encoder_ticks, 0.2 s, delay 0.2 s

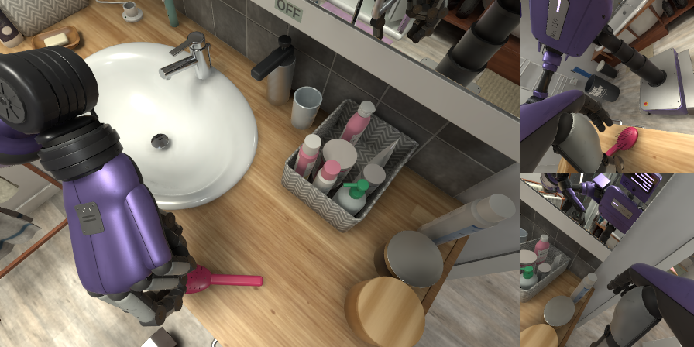R joints 84 28 -51 88 48 -98 43, 918 -246 272, 0 0 -100, 100 0 0, 168, tips 26 -18 216, 37 182 218, 7 183 219, -22 184 213, -49 181 180. L joints 58 42 -39 111 105 -94 -79, 611 212 111, 25 -25 -94, 70 71 0, 80, tips 26 -29 218, 41 -135 219, 11 -135 219, -17 -70 116, -37 -68 104. Torso joints 398. Camera 648 45 660, 34 26 -90, 66 -75 3
3009,2365,1471,3053,2598,930,2532,168,26,-18,216,37,182,218,7,183,219,-22,184,213,-49,181,180,2712,2527,1606,3314,3246,977,1150,80,26,-29,218,41,-135,219,11,-135,219,-17,-70,116,-37,-68,104,398

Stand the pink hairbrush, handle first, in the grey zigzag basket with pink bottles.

3009,2365,1471,3053,2598,930,2532,168,26,-18,216,37,182,218,7,183,219,-22,184,213,-49,181,180,2708,2507,1594,3302,3262,949,1090,80,26,-29,218,41,-135,219,11,-135,219,-18,-70,116,-36,-68,104,399
